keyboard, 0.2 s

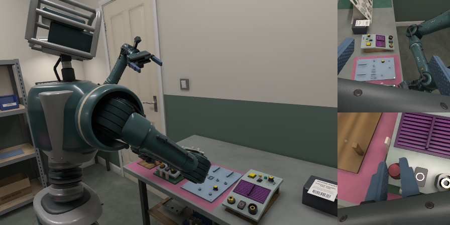R -78 464 988, 35 64 69, 93 -11 -36, 18. L -90 6 1016, 58 43 -70, -81 19 -55, 110. Base. Camera 547, -2 22 97, 100 7 0

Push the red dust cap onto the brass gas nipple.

R> d1 f3 w1 x18
